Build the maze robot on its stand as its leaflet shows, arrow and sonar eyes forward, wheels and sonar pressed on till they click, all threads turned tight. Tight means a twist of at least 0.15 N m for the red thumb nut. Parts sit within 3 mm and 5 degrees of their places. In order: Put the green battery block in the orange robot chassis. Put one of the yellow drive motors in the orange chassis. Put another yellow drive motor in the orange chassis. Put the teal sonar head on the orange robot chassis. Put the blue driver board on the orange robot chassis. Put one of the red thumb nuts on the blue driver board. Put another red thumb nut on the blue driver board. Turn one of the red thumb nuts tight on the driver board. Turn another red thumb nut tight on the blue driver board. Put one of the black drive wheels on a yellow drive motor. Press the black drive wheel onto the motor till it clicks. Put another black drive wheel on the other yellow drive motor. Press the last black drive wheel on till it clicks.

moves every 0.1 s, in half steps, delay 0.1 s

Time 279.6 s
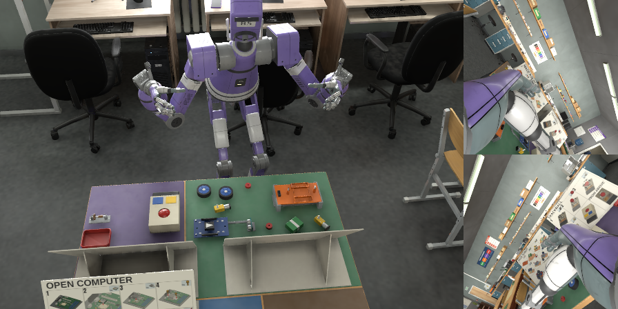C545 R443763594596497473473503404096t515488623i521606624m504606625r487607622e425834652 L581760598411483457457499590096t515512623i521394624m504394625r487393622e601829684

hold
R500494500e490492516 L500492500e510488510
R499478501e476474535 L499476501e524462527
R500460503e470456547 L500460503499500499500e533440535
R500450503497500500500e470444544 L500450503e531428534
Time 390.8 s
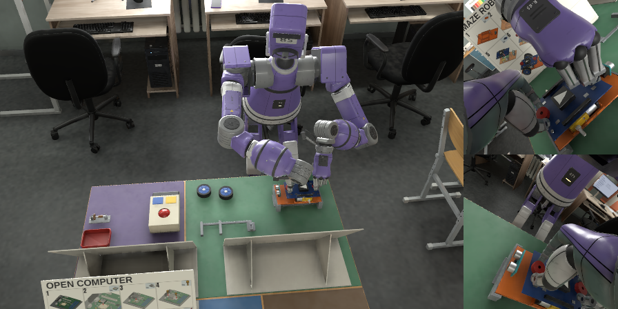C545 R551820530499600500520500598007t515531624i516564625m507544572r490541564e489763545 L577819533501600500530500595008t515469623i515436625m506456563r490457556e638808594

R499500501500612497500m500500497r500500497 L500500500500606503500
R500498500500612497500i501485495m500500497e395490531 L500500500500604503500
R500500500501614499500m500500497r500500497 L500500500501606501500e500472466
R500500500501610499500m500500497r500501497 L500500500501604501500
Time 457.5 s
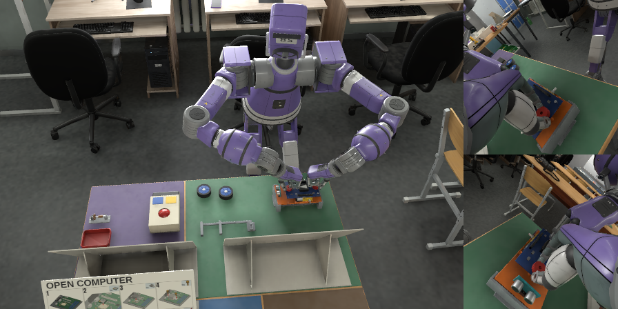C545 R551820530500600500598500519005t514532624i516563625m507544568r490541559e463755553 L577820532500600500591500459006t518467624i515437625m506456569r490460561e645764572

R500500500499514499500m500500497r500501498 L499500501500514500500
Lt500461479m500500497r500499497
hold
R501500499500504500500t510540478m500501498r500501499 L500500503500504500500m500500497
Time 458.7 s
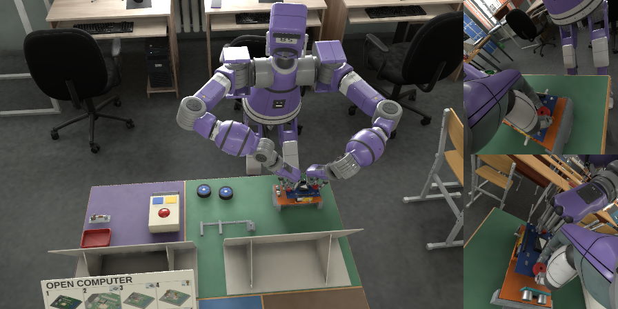C545 R551820531500600501599500485005t508533623i517562624m507545563r490543556e460749555 L577820532499600500577501436006t520467624i515437625m506455563r490458556e640763568

R499500496499504501500 L501500501500504497500
R499500496499510501500t517541478i507464480 L501500501500522497500
R499500496500514500500 L501500501500538500500t497462479i509543475
R499500496500512500500 L500500503500530500500
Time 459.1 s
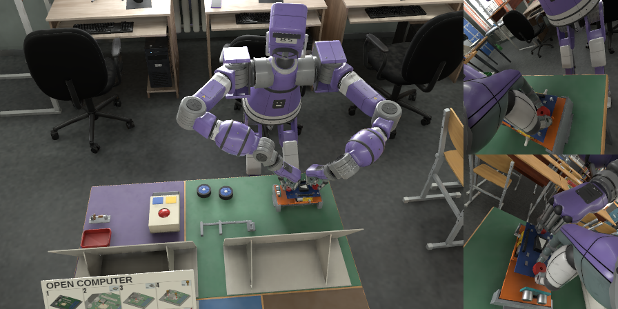C545 R551820530500600500598500481005t509533623i517562624m507545563r490543556e460748555 L577820532500600500570500429006t519467624i515437625m506455562r490457556e637764566

Rt517541477 L500500503500514500500
hold
hold
R499500496499508501500t518541476 L500500503501512499500
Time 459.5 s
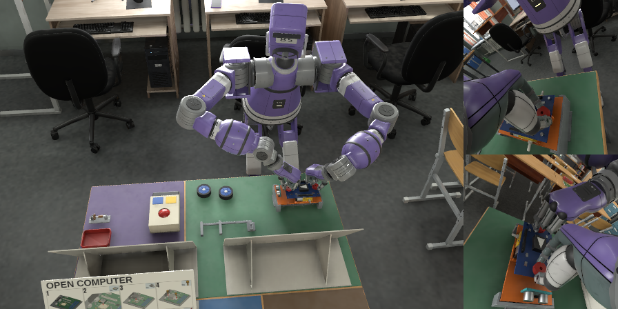C545 R551820530500600501597500477006t510532624i517562624m507545563r490543556e460748555 L577820532499600500563500422006t519467624i515437625m507455562r490457556e636764565

R499500496499516501500 L500500503501522499500t496462479
L501500501500520497500
R500500497499506499500
hold
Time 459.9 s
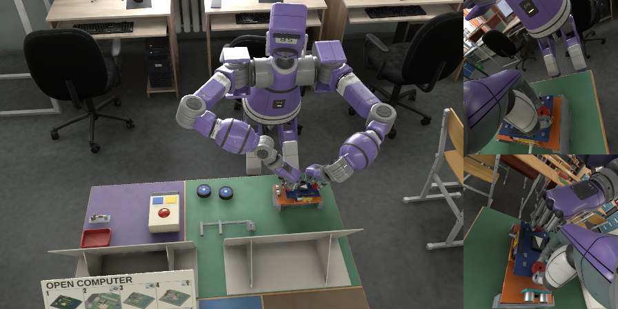C545 R551820530500600500596500471006t514532624i516562624m507545563r490543556e460748555 L577820532500600500555500416006t519467624i515436625m507455562r490457556e633764564

R499500499500502500500
hold
Lt495462479i509544474
Rt512532486i505471487 Lt498471487i506535483
Rt504512497i501490497 Lt498489497i502513497
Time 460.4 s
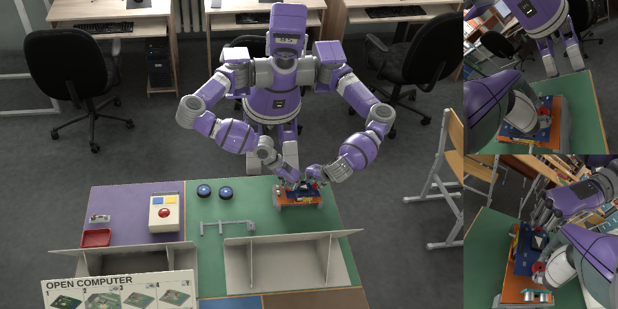C545 R551820530500600500596500471006t514532624i516562625m507545563r490543556e460748555 L577820532500600500555500416006t519467624i515436625m506455562r490457556e633764564

R501498499t500499500i500501500 Lt500501500i500499500
Rt500499500 Li500498500
Rt501499500i500502500 L501500501500500500500t500501499
Rt501499500i500502500 Lt500501500i500498500
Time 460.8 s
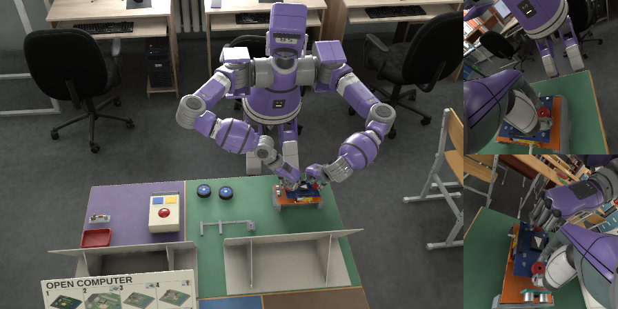C545 R551820530500600500596500470010t513529624i516565625m507545563r490543556e460748555 L577820532500600500554500416010t519470624i515434626m506455562r490457556e633764564

Rt501495499i500505500m500500502r500499501 Lt499506500i500496500m500500502r500501501
Rt501494499i499505500m500499506r500499505 Lt497506500m500501506r500501505
Rt501496500i499503500m500498507r500499505 Li500498499m500502507r500503506
Rt501499501i499500501m499499507r500499505 Lt497501500i500501499m500501507r500502507
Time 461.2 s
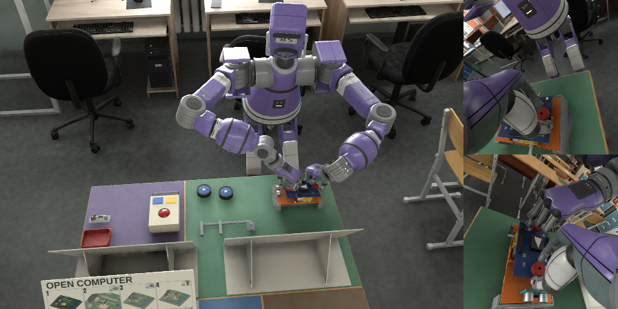C545 R551820530500600500595500470017t514524623i515570625m507543568r490542560e460748555 L577820532500600500554500416017t517475624i515430625m507457568r490459560e634764564

Rm499500505r500499505 Li500501500m500500505r500501505
Ri500499500m500500502r500499504 Lm500499504
Rm500501502r500499503 Lm500500502r500500502
Lm500500502
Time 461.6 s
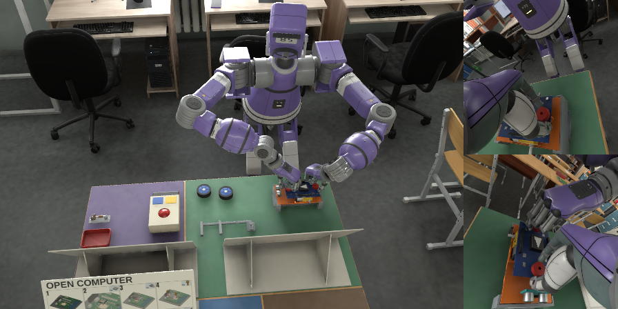C545 R551820530500600500595500470017t515524624i515569625m506543573r490540566e460748555 L577820532500600500554500416017t515475624i515431625m507457573r490460566e634764564

hold
R500502500m500500501
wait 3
R497488500 L500490500t500501500
R497474500i499501500 L503476500
R494460500e493476507 L507464501
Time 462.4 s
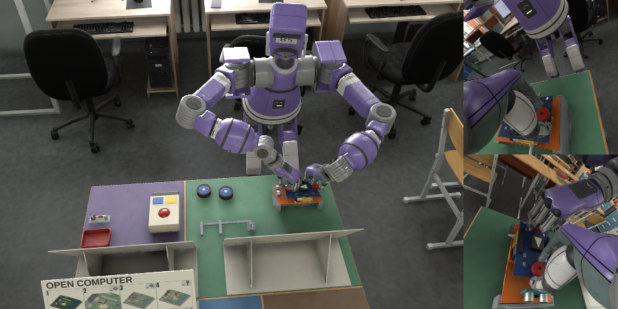C545 R551819530500600500595500470017t515524624i515569625m506543574r490540566e459747556 L577819532500600500554500416017t515476624i515431625m507457574r490460566e634763564

R490456499e489472511 L513458501e513476504
R487458499 L525458500496492499500e527472513
R487468499 L540464500492484497500e542474525
R492484500 L559476500486472497500e561482541
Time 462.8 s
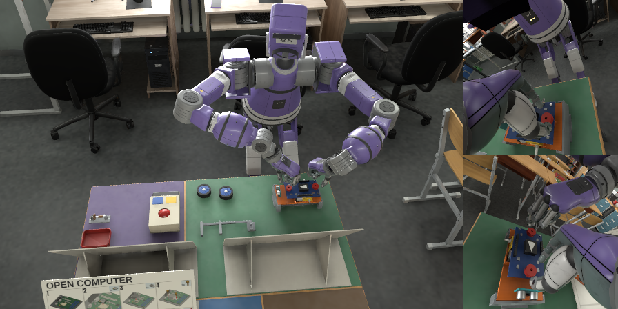C545 R549810530500600500595500470017t515524624i515570625m506543574r490540566e457742558 L581810532501600498557498418017t515476624i515431625m507457574r490460566e639758567

L572480496482462499500e572482558
L583486496479456499500
L585488497476454499500
L585490497475452500500
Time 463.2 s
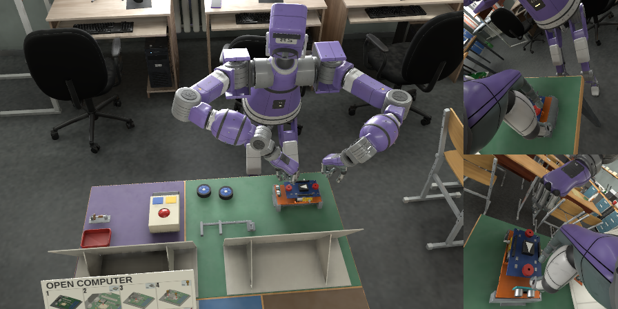C545 R548809530500600500595500470017t515524624i515570625m506543574r490540566e456742558 L596807531505599485577487437017t515476624i515431625m507457574r490460566e655755580

L586488496472452503500
R500498500 L588488494472454506500
L586490496472456506500
L581490496473456507500
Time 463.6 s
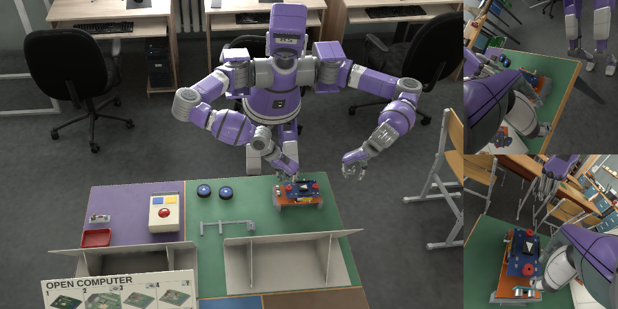C545 R548809530500600500595500470017t515524624i515570625m506543574r490540566e456742558 L614804529510594469593480470017t515476624i515431625m507457574r490460566e667755600

L578490496475458509500
L565492497477466509500
L551494497482476507500
L530496499487486504500
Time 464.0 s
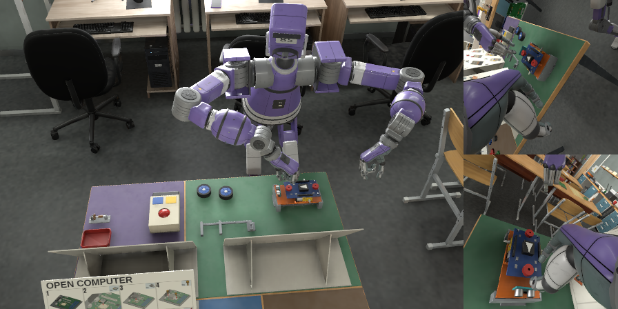C545 R548809530500600500595500470017t515524624i515570625m506543574r490540566e456742558 L629802528515589456599483500017t515476624i515431625m507457574r490460566e672756615

L511500500
hold
hold
hold
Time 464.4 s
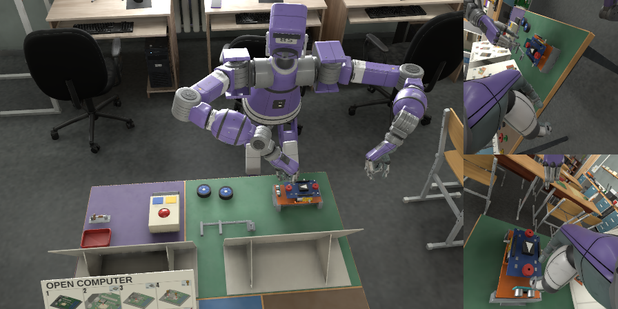C545 R548809530500600500595500470017t515524624i515570625m506543574r490540566e456742558 L631802528516587453599484504017t515476624i515431625m507457574r490460566e672756617

B494495500
B485487500
B476479500
Ri500499500 B472474500
B474476499
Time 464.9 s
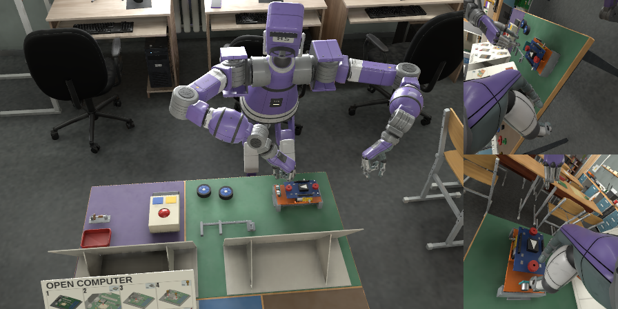C545 R542809536500600500595500470017t515524624i515570625m506543574r490540566e448742566 L625802534516587454599484504017t515476624i515431625m507457574r490460566e664756624

B481483499
B491492500
hold
hold
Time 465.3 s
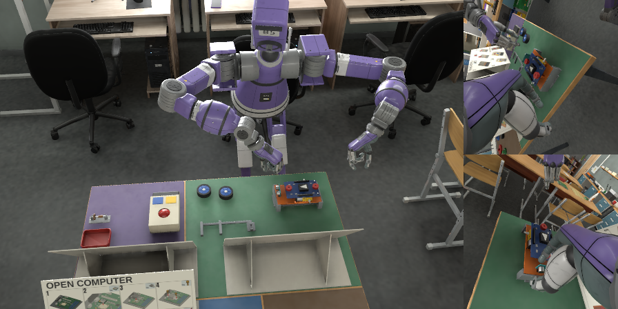C545 R534809542500600500595500470017t515524624i515569625m506543574r490540566e443742571 L618802541516587453599484504017t515476624i515431625m507457574r490460566e659756629

hold
R499500501
L499498501
hold
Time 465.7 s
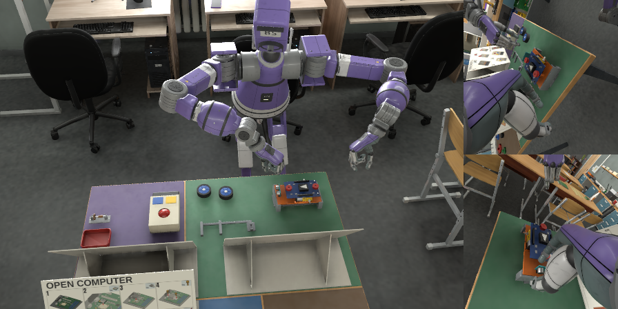C545 R535809542500600500595500470017t515524624i515569625m506543574r490540566e443742570 L618802540516587453599484504017t515476624i515431625m507457574r490460566e659756629

hold
hold
hold
R476506493506506494500t500494500i500506500
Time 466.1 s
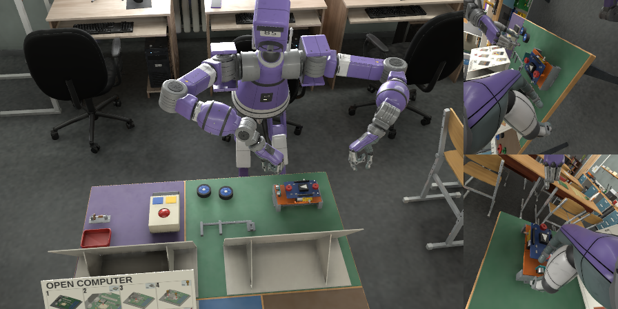C545 R535809542500600500595500470017t515524624i515569625m506543574r490540566e443742570 L618802540516587453599484504017t515476624i515431625m507457574r490460566e659756629

R449514486513512487500t500489500i500511500
R418520480520520483500t500484500i500516500
R401520475525522480500t500485500i500515500
R392516472528524480500
